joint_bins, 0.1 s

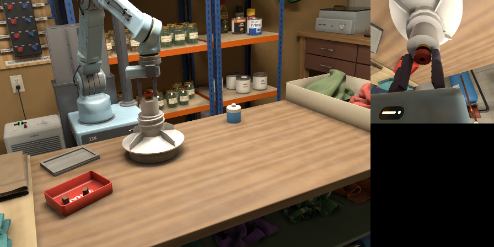R joints -6 24 10 93 -26 74 16, 556 116 212, 1 0 -100, 33 94 0, 35. Torso joints 450. Base. Camera 1591 -224 521, -86 37 -37, 42 91 -6

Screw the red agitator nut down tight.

138 127 143 130 120 129 95 123 127 128 128 128
